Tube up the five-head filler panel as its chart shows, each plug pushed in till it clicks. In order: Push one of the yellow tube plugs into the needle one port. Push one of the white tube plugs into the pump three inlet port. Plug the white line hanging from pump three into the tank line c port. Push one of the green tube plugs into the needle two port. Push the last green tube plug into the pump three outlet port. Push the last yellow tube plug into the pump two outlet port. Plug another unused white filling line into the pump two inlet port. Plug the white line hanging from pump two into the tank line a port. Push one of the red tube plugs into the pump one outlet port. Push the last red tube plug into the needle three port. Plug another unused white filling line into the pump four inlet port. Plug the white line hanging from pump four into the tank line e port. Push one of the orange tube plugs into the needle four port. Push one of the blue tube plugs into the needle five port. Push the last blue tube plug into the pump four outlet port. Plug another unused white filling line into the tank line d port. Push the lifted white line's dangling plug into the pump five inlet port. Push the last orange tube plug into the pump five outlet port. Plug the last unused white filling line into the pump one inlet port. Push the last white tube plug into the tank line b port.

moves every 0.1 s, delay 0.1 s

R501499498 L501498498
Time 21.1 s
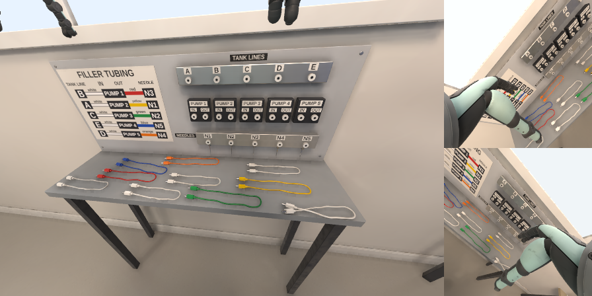C534 R510494282500600500519500598080t513490603i518589604m503590605e570480235 L425490326500600500482500402081t513510603i518411604m503411605e395507272 E511521

Lm500501500
Li498500500m500516499
Li497500500m500537488
Li496500500m501547468
Li497500500m502536463
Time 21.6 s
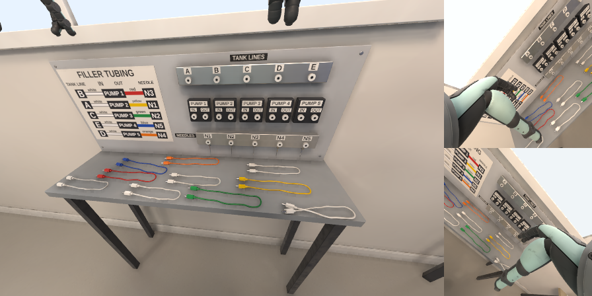C534 R510494282500600500519500598080t513490603i518589604m503590605e570480235 L425490326500600500482500402069t513510603i515411604m504447593e395507272 E511521

Lm501516473
Li499500500m501504488
Lm500502494
Lm500500496
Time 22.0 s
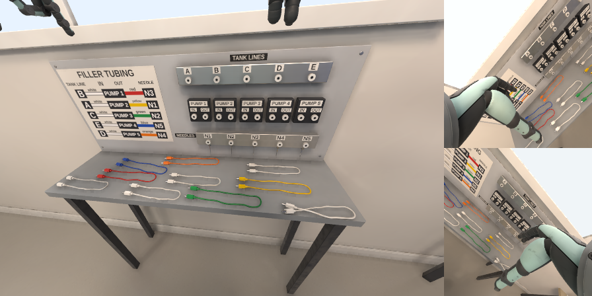C534 R510494282500600500519500598080t513490603i518589604m503590605e570480235 L425490326500600500482500402061t513511603i513411604m505463566e395507272 E511521

Rm500499500 Lm500500497
Ri498500500m500484499
Ri496500500m500463488
Ri496500500m501453468
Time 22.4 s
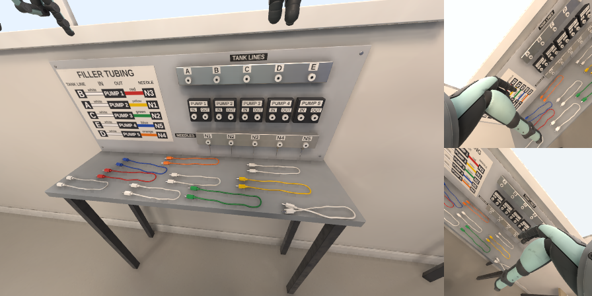C534 R510494282500600500519500598078t513490603i516589604m503572603e570480235 L425490326500600500482500402061t513511603i513411604m505463563e395507272 E511521

Ri497500500m502464463
Rm501484473
hold
Rm500498494
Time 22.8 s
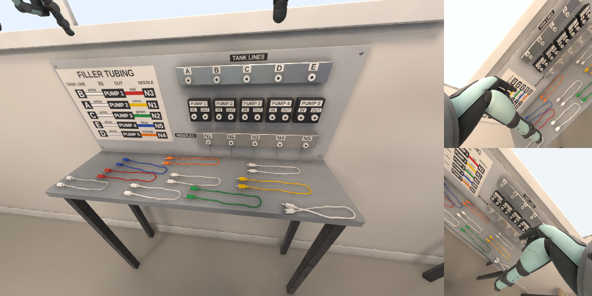C534 R510494282500600500519500598061t513489603i513589604m505537567e570480235 L425490326500600500482500402061t513511603i513411604m505463563e395507272 E511521

Rm500499496
hold
R501500500499499500500
R501503501498496501500
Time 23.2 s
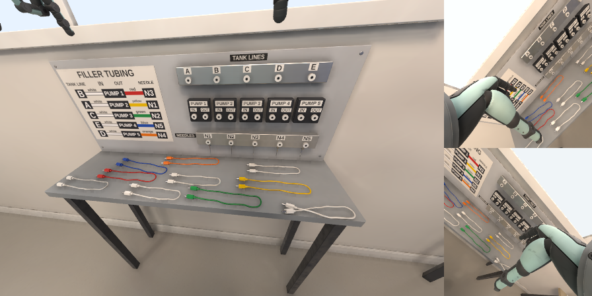C534 R510495282500600499518501598060t513489603i513589604m505536563e570480235 L425490326500600500482500402061t513511603i513411604m505463563e395507272 E511521

R501506502496494501500
R502508503494492501500
R503510504493489502500e510512520
R503512504493487503500e513516524
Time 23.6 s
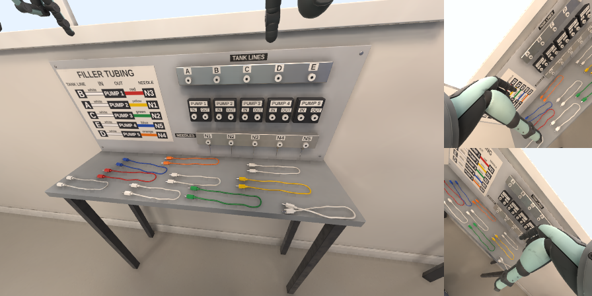C534 R510498284499600491505509599060t513489603i513589604m505536563e574483241 L425490326500600500482500402061t513511603i513411604m505463563e395507272 E511521

R505513505492485504500e515518526
R507514506491483505500e517521527
R509515506491482506500e519525527
R511515506492481508500e522530527
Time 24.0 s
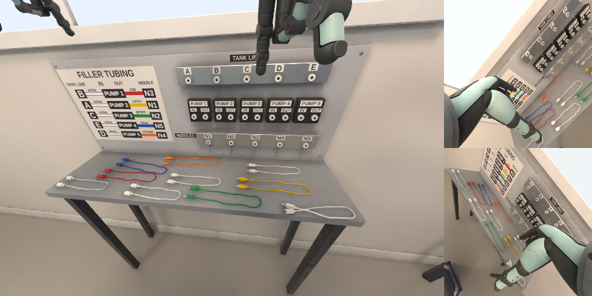C534 R512505287496597478479521596060t513489603i513589604m505536563e582492252 L425490326500600500482500402061t513511603i513411604m505463563e395507272 E511521

R514515507493480510500e524535526
R518515508494480512500e526540524
R523515508496480514500e528544521
R527514508498480515500e528546517
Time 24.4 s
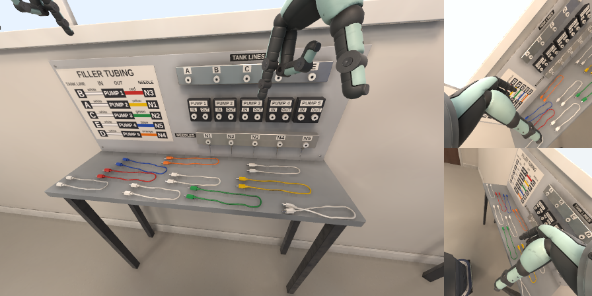C534 R519512290487594467448522582060t513489603i513589604m505536563e593509261 L425490325500600500482500402061t513511603i513411604m505463563e395507272 E511521

R531515508500481516500e530552512
R536516508502484518500e531553506
R540518507505486518500e532555497
R544519506508489518500e530553491
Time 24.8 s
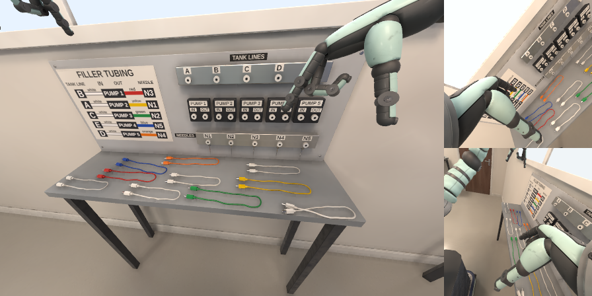C534 R534520294471590466425501566060t513489603i513589604m505536563e607532263 L425490326500600500482500402061t513511603i513411604m505463563e394507272 E511521

R547520505511492517500e529554484
R550521502513495515500e526552479
R551522499515498512500e524548472
R551522496517500510500e523543464
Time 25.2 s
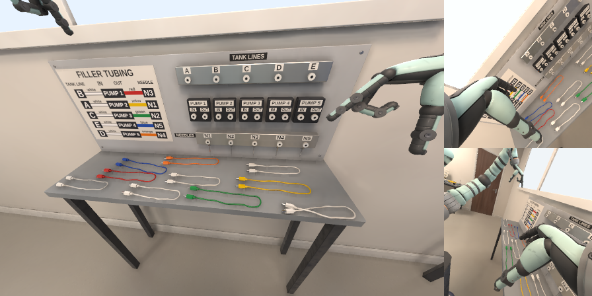C534 R555529296452586481424470558060t513489603i513589604m505536563e620555253 L425490325500600500482500402061t513511603i513411604m505463563e394507272 E511521

R550522491518502507500e521537458
R549522488518504503500e518531455
R547520485518505500500e514524453
R543517482518506496500e512517451
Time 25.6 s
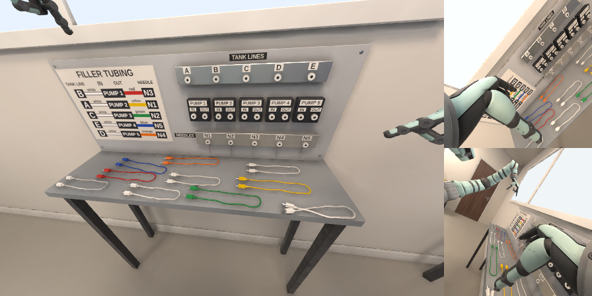C534 R577539293446583509430449550060t513489603i513589604m505536563e628569233 L425490325500600500482500402061t513511603i513411604m505463563e394507272 E511521

R538514480518507492500e509509451
R534512479517506489500e507503452
R530509479515505487500e505496453
R526510480513504485500e502495457
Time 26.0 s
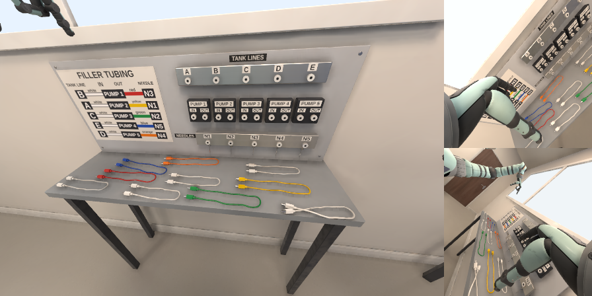C534 R593545285460584537428446543060t513489603i513589604m505536563e631572211 L425490326500600500482500402061t513511603i513411604m505463563e394507272 E511521

R523510481510504484500e500491461
R522512481506503484500e499490463
R520515480503503483500e498489468
R519515481500502484500e497489471
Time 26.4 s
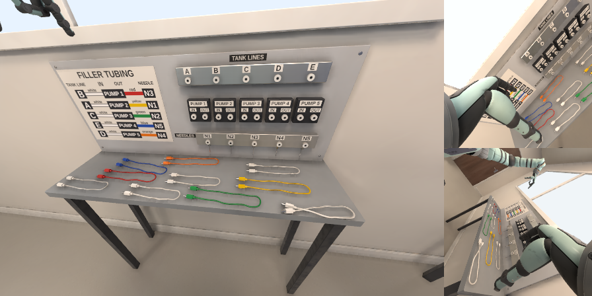C534 R604551277483586549418460542060t513489603i513589604m505536563e630569194 L425490325500600500482500402061t513511603i513411604m505463563e394507272 E511521

R518514481499502485500e495488472
R517512481498501485500e495487474
R515510481497501486500e495486477
R512509483497500488500e496488482
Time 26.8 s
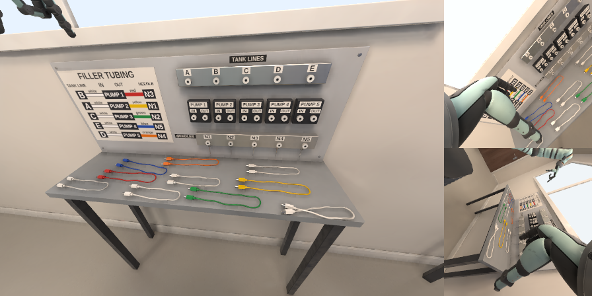C534 R613558270503588547413479544060t513489603i513589604m505536563e628565183 L425491326500600500482500402061t513511603i513411604m505463563e394508273 E511521

R511506486497500489500e497488485
R509505488497500490500e496489489
R507503489497499492500e497489491
R505502490497499494500e497491491
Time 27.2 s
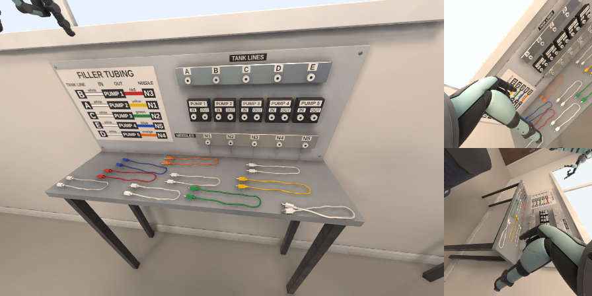C534 R617561264516589544410494544060t513489603i513589604m505536563e626561177 L425490326500600500482500402061t513511603i513411604m505463563e394508273 E511521

R504500493498500495500e498492494
R502500496499500496500e499495497
R500499498
hold
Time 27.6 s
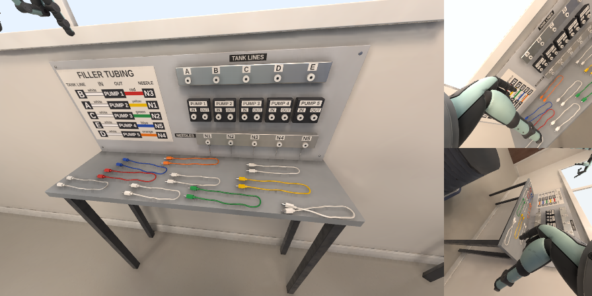C534 R619561262520588542410500543060t513489603i513589604m505536563e626558175 L425490326500600500482500402061t513511603i513411604m505463563e394508273 E511521

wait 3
R499498498
R499497498
R499497498
hold
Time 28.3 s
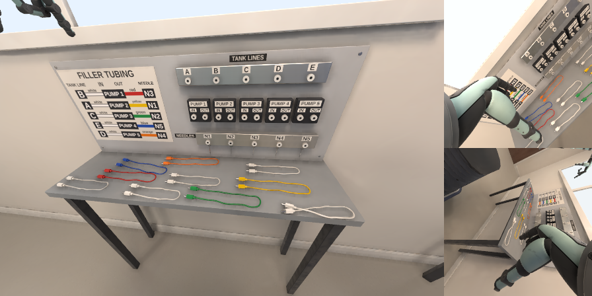C534 R619561262520588542410500543060t513489603i513589604m505536563e626558175 L425490326500600500482500402061t513511603i513411604m505463563e394508273 E511521

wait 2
L500499499
L501501500500501500500
L502505502499503501500
L503508503499506501500
